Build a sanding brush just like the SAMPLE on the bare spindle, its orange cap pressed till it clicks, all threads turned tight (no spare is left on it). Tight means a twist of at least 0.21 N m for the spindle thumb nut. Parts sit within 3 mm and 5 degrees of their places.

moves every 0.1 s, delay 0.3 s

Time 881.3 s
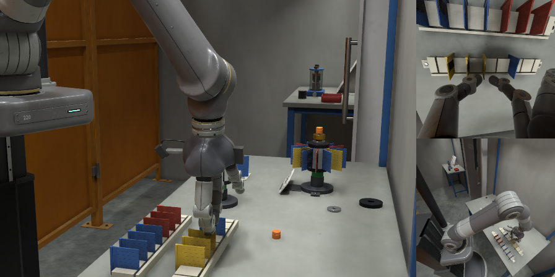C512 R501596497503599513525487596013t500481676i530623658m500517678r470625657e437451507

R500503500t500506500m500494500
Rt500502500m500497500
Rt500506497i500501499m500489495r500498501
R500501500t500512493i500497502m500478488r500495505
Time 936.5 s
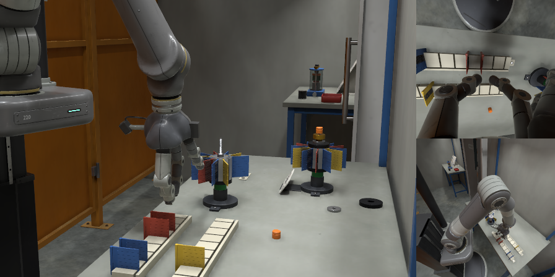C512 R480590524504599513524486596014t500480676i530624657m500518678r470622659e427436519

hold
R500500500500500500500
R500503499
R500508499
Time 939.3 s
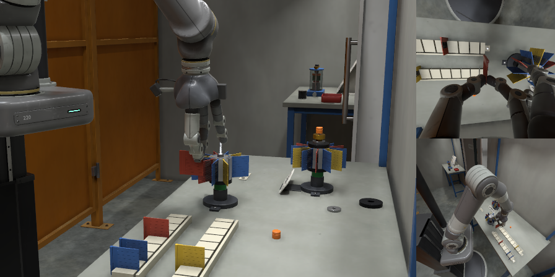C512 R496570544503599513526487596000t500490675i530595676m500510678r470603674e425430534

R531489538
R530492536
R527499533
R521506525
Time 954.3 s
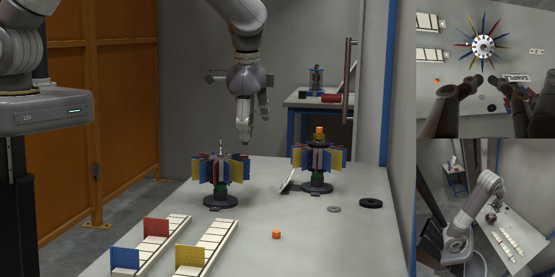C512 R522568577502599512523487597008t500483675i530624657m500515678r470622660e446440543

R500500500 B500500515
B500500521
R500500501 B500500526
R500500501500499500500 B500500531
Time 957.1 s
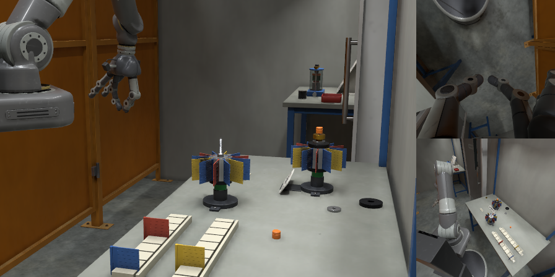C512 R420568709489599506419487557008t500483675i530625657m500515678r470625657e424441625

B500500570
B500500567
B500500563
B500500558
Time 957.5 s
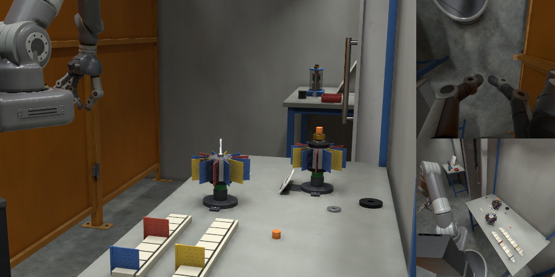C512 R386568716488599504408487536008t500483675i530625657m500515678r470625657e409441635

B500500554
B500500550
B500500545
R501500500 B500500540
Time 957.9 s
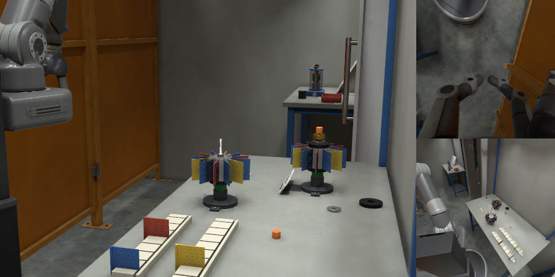C512 R356568716488599501402487517008t500483675i530625657m500515678r470625657e395441641

B500500534
B500500528
B500500523
R501499500 B500500518
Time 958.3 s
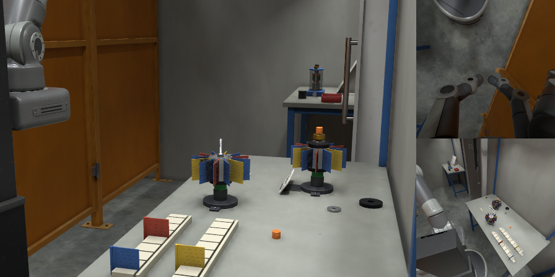C512 R335568712487599499401487503008t500483675i530625657m500515678r470625657e384441643

R502499500 B500500512
B500500506
B502500498
R500500500 B507500487
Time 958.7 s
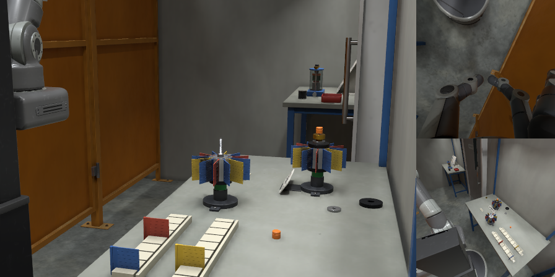C512 R325568708488599499401487496008t500483675i530625657m500515678r470625657e379441644

B513500475
R502501502 B520499463
R502500502500501501500 B526499452
R502500501 B531498444
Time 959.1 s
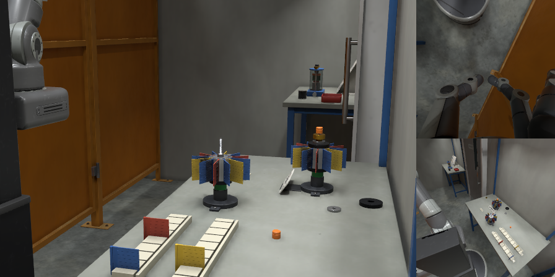C512 R326568709488599499401488496008t500483675i530625657m500515678r470625657e380440645

B535498436
R502500500 B539498431
B541497427
B541497424
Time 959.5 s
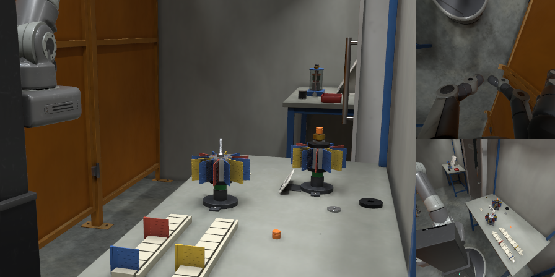C512 R352568725487599501401487511009t500483675i530625657m500515678r470625657e396440653

B541497427
B540497430
B537498434
B533498440
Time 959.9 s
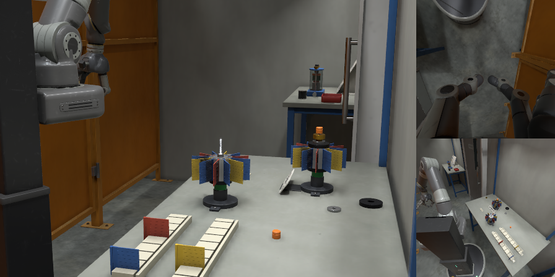C512 R397568742487599504406487533008t500483675i530625657m500515678r470625657e423440662

B529498447
B524499458
B517499470
R497499500 B511499480
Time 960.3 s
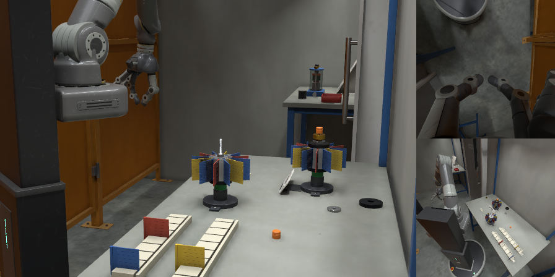C512 R440568748488599506415487551009t500483675i530625657m500515678r470625657e449441664

R497499500
hold
R498500500
hold
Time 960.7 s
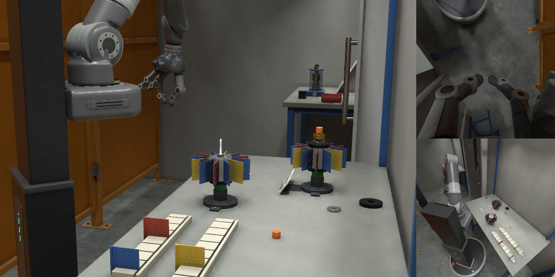C512 R461568748489599507421486560009t500483675i530625657m500515678r470625657e462441663

hold
R500500500t500499501
Rt500489504m500511503
Rt500465509m500535507
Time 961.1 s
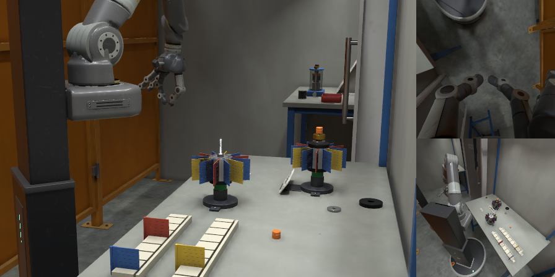C512 R461568748489599507421487560009t500483675i530625657m500515678r470625657e462440664

Rt500444505m500557504
Rt500437496m500557497
Rt500457493m500542492
Rt500476494m500522494
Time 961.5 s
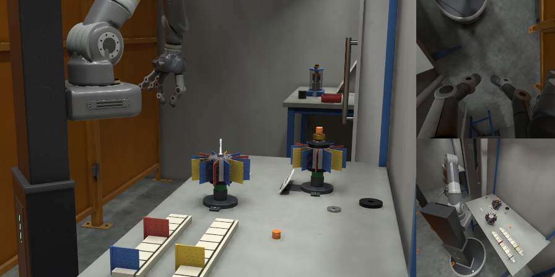C512 R461568748489599507421487560033t500472680i530625657m500528682r470625657e462440664

Rt500487495
Rt500492497
R499497500t500501498m500496499
R500485500t500511499m500488500
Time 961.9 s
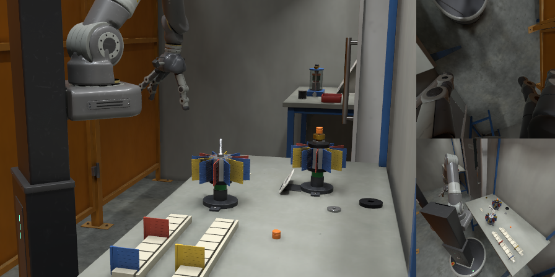C512 R461568748489599507421487560151t500413678i530625657m500587679r470625657e462440664

R501470499500501500500m500489500
R503458496500504500500t500510499m500489499
R505452492500506499500t500508500m500489500
R510451486499506499500t500507500m500489500
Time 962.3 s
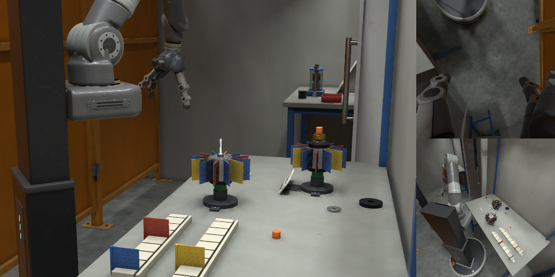C512 R461565748489599507421487560147t500413677i530625657m500584678r470625657e461439662

R515454480499506500500t500507500m500488500
R522460474499507500500t500507500m500488500
R526467468499507499500t500507500m500488500
R528474464499507499500t500508500m500488500
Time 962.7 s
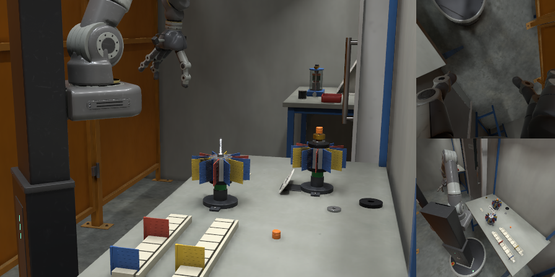C512 R463545744491599508426488566121t500424676i530625657m500569678r470625657e454431652

R531479461499507500500t500509499m500488499
R533485459499507500500t500509500m500488494
R534490458498507499500t500509500m500495499
R534493458498507499500t500510500m500497496
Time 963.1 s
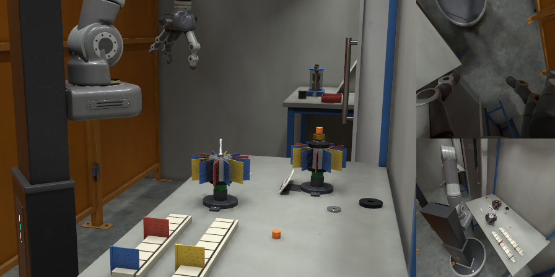C512 R474530731493599510433488573099t500432676i530625657m500554678r470625657e447424639

R533496458499506499500t500510500
R534499457499506500500t500510498
R534500457499507500500t500504497m500499499
R534502458499507499500t500504500i500497502m500492498r500497502
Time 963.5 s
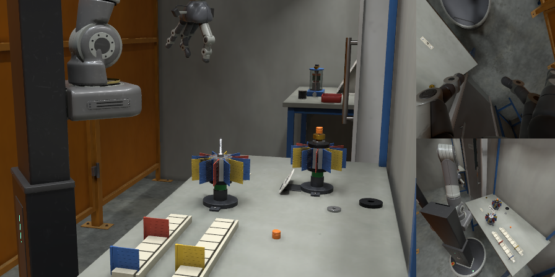C512 R489524713495599509441489580078t500442676i530625657m500544675r470625657e441421629

R533503459498507499500t500504496i500500499m500500499r500499500
R533504459498507499500t500507499i500499501m500495499r500499501
R533506459499507499500t500512498i500496503m500489498r500496503
R533508458499507499500t500501497i500501499m500503501r500502499
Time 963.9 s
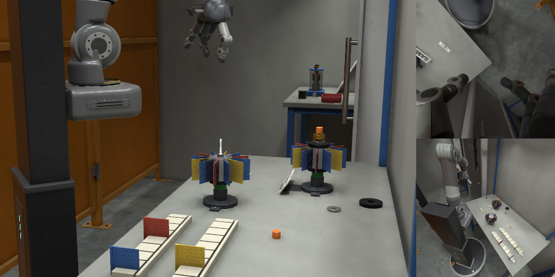C512 R504524694497599510449490585067t500451674i530624658m500541672r470624658e439420625

R533508458499507499500i500502498
R533508459499507499500
R533509459499506499500
R533509459499506499500
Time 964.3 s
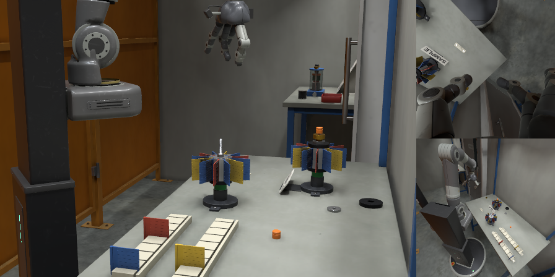C512 R519527676498600509459491591051t500460672i530621659m500534671r470622659e442420623

R533509459499507498500
R533510459499507498500
R532511459499507499500
R532511459499507499500
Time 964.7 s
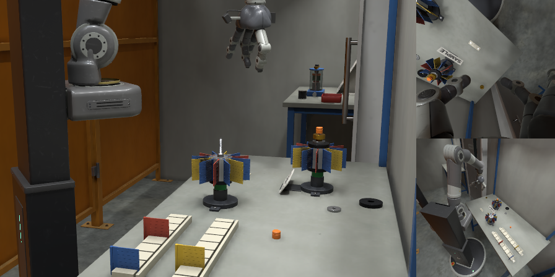C512 R534531657500600508468492594063t500456670i530624657m500542672r470625657e449422621

R532512459499507499500
R532513459499507499500
R532514460499507499500
R532515461499506498500
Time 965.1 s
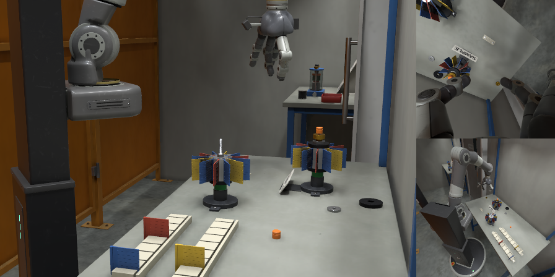C512 R549535639502600507478494597063t500456670i530624657m500542672r470625657e459425618

R531517461499506498500
R531518460499507499500
R532520461499507499500
R531522462498507498500
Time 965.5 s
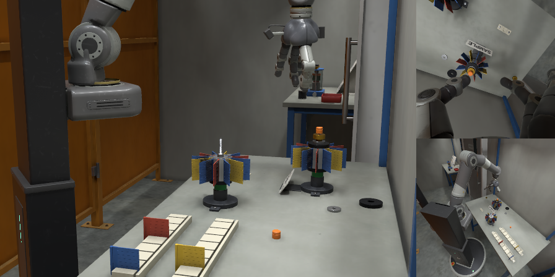C512 R564542621503600506488495599063t500456670i530624657m500542672r470625657e472431614

R529523463498507498500
R528525464499506499500
R529528465499506499500
R528532466499507498500
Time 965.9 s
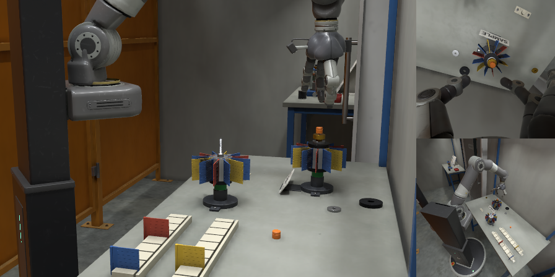C512 R578551603504600504499497600063t500456670i530624657m500542672r470625657e485441609

R526534469499507498500
R523537472499507498500
R521541475499506498500
R518545478499506499500
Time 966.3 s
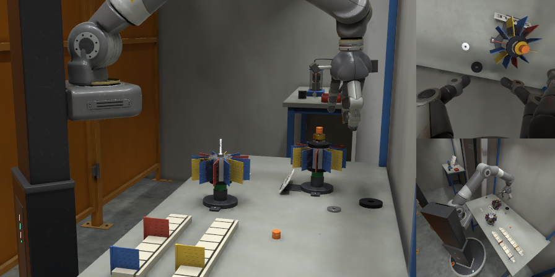C512 R590563587505600502509498600063t500456670i530624657m500542672r470625657e498455602

R515547482499507499500
R511547488499507498500
R507544493499505498500
R504533497499504499500
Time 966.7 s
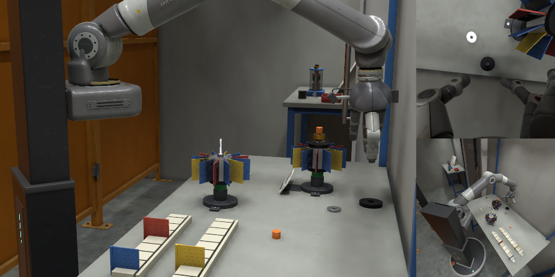C512 R600581576505600500519499598063t500456670i530624657m500542672r470625657e508472597

R502522500499503499500
R501510501
R499503500
hold
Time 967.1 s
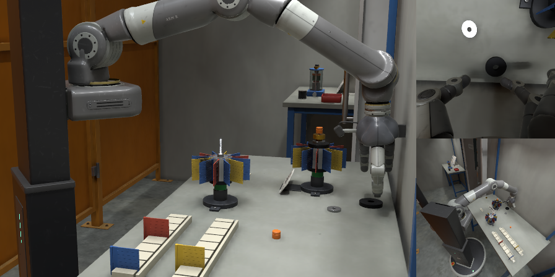C512 R603600571505600499528500596063t500456670i530624657m500542672r470625657e514487595

hold
hold
hold
R500499502
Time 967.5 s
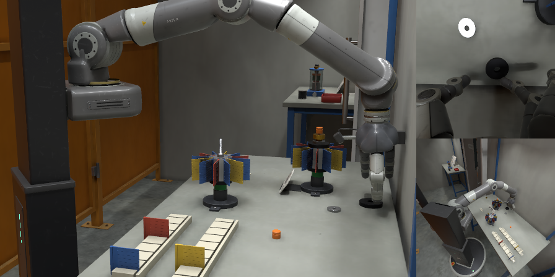C512 R603603571506600498529500596063t500456670i530624657m500542672r470625657e514488595

hold
R501500502
hold
R500500500
hold
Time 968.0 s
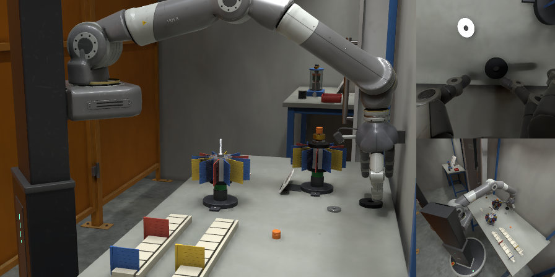C512 R603603572506600498529500596063t500456670i530624657m500542672r470625657e514488595

R499500505
R497503514
R497505517
R497506514
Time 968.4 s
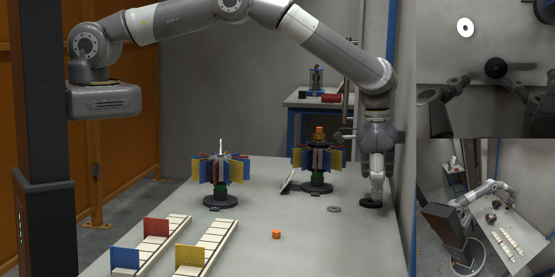C512 R604603572506600498529500596063t500456670i530624657m500542672r470625657e514488595

R498508508
R499512503
R500513500
R500511500
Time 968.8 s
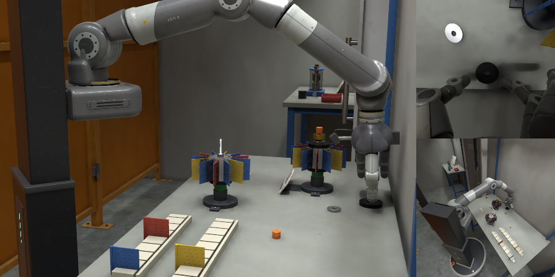C512 R602605578506600498529500596063t500456670i530624657m500542672r470625657e514487598

R500507501t500504495m500496493
R500504501t500505492
R500504501t500505492m500496492
R500503500m500496493
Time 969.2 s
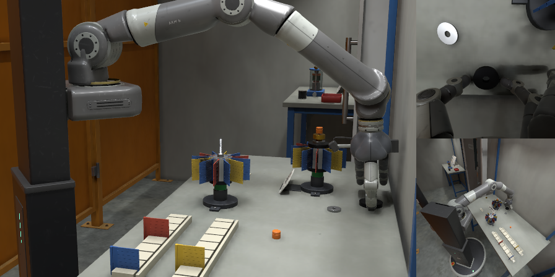C512 R602610578506600498529500596063t500456669i530624657m500542672r470625657e515490598

R499502500m500495495
Rt500500501m500499500
Rt500500506i500499502m500496501r500498502
R500500499i500498503r500497503
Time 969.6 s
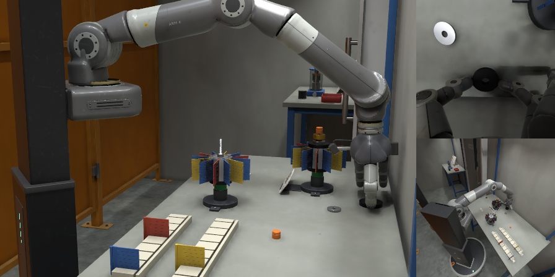C512 R602612579506600498529500596050t500462661i530624657m500536661r470625657e516491598

R500500499t500503500i500495504m500495497r500496503
R500500500i500496503m500495497r500497503
R500500499t500504497r500497502
R500499499i500503498r500496503
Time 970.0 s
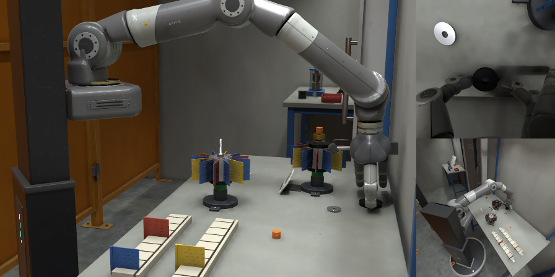C512 R602611579507600498529500596050t500461665i530624658m500534662r470623659e516491598

R500498500
R500498500t500503497m500495499r500497502
R500499501
Rt500503497m500495499
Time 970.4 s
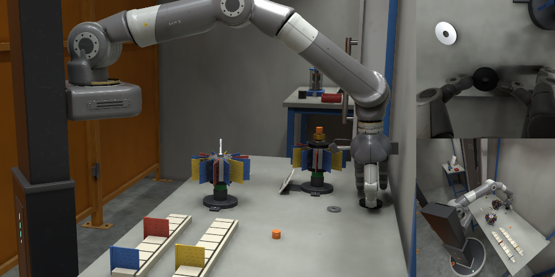C512 R602611578506600498529500596048t500463662i530616664m500534660r470618662e516491598

Rt500504498i500501499m500493499r500499501
Rt500505498m500492498r500498501
Rt500505498i500500499m500491497r500497502
Rt500506498i500500499m500491497r500497502
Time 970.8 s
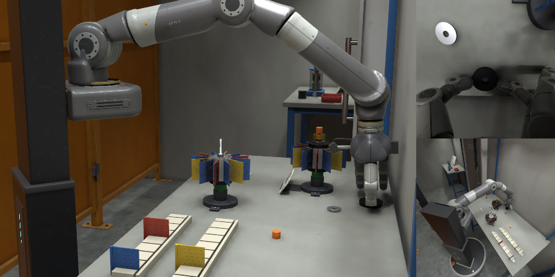C512 R602611579506600498529500596047t500463660i530618663m500533661r470615664e516490598

Ri500501499m500490496r500497502
R499499499
Rt500508497i500503498m500488496r500497502
hold
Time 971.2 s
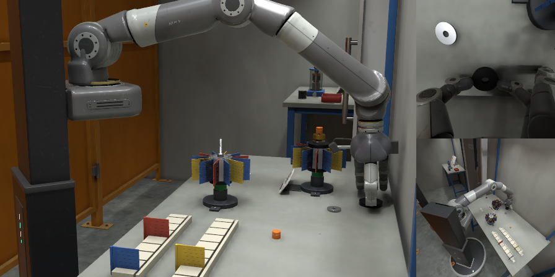C512 R602611579506600498529500596047t500463660i530613667m500533661r470612666e516490598

Ri500502498m500487495r500497502
R500500500t500509496m500486494r500497502
Rt500510496i500499500m500485494r500496502
R500497500i500495503m500484494r500496502
